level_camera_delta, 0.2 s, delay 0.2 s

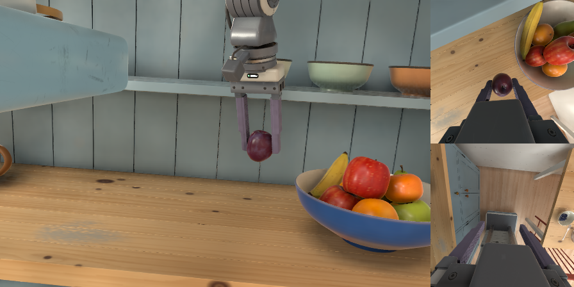R 144 -76 91, 0 100 0, -8 0 -100, 80. L 87 127 642, 16 96 23, 91 -5 -42, 44. Camera 295, 1 20 98, 100 -6 0

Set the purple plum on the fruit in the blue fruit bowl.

R500500500 L584499523510475488496
